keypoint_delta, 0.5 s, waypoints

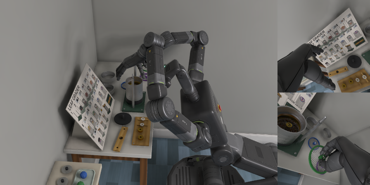R 60 952 1589, 3 99 12, -98 0 22, 12, tips 16 35 123, 21 61 125, 4 62 125, -13 57 122, -28 59 109. L -37 782 1209, 0 100 0, 100 0 -8, 96, tips 15 12 123, 21 -106 124, 4 -106 125, -13 -107 122, -28 -104 102. Base. Camera 1132, 0 59 81, 100 0 0

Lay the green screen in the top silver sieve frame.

R488464393482500508504500492t501513496i499492498m500494498r500500500l500500500 L500500500500500499500500499 B500500500
